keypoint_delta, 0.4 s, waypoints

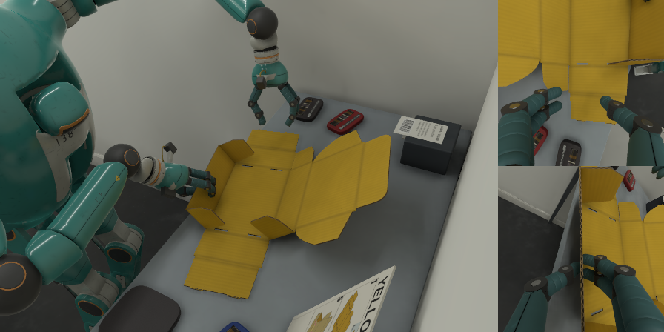R -160 724 727, 61 73 32, 79 -58 -20, 0, tips 0 -7 143, 12 8 146, -12 7 145. L 14 648 892, 8 96 -27, -94 16 30, 56, tips 0 37 146, 12 -36 146, -12 -36 146. Base. Camera 759, -6 67 74, 100 8 0

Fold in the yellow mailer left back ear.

R501500500499501500499501500t500519490i500481491m500484492 L574553526500500506488504503t500498500i500502500m500502500 B500500500
